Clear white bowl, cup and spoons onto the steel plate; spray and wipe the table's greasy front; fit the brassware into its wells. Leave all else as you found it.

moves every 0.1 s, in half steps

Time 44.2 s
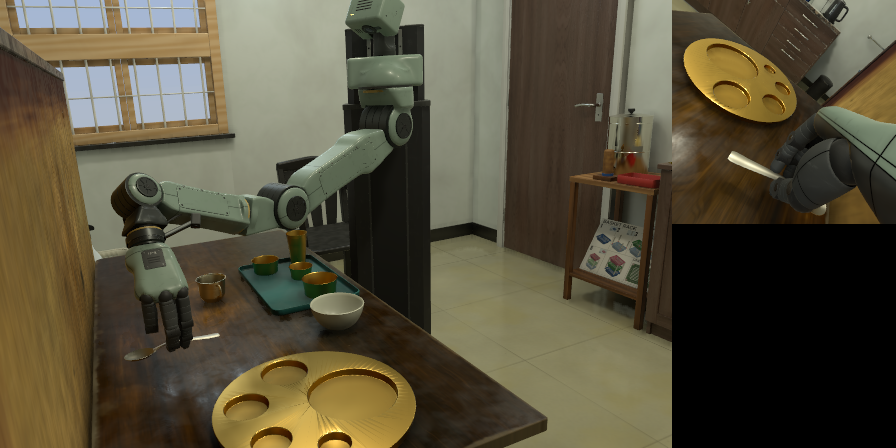C514 R430600450500600499545500411006t520544649i531568650m508569649r487550572e469565535

R500436500
R500454500
R500468500
R500484500
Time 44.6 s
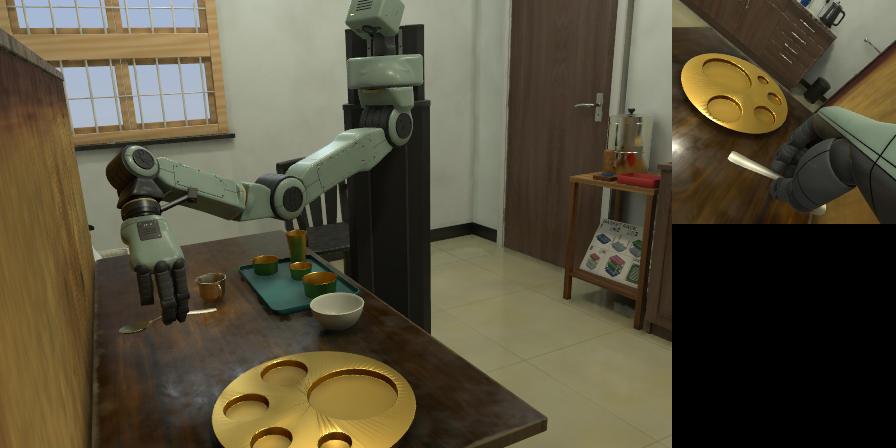C514 R430589450500600500545500411006t520544649i531568650m508569649r487550572e468560534

hold
hold
B499500501
B495500506
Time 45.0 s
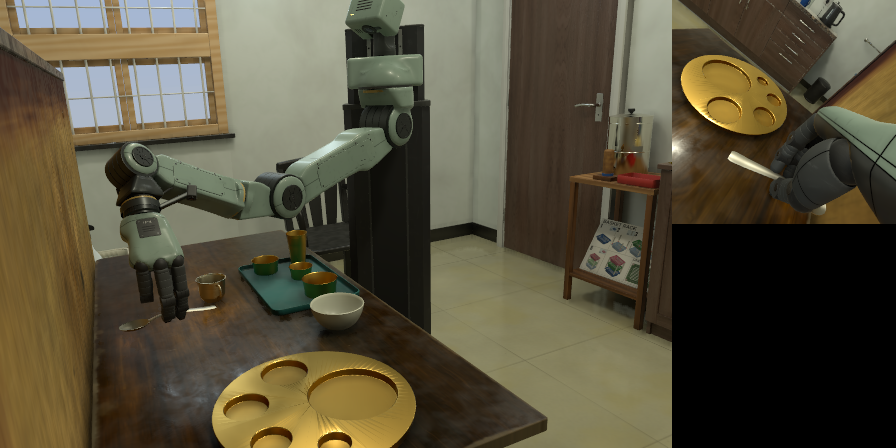C514 R430589450500600500545500411006t520544649i531568650m508569649r487550572e468559534

B487500515
B478499526
R504496502 B469499536
R506496500 B462499543
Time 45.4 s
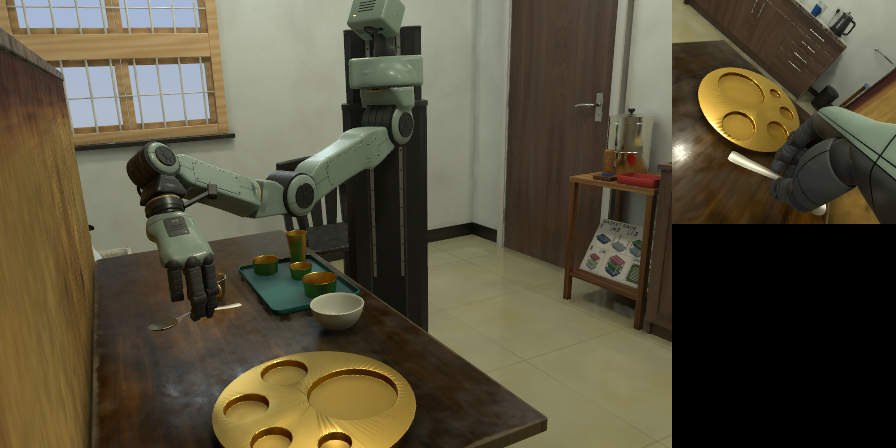C514 R444589451500600500552500415006t520544649i531568650m508569649r487550572e475559538

B456498551
R501498502 B452497557
R503500501 B449497559
B448497559
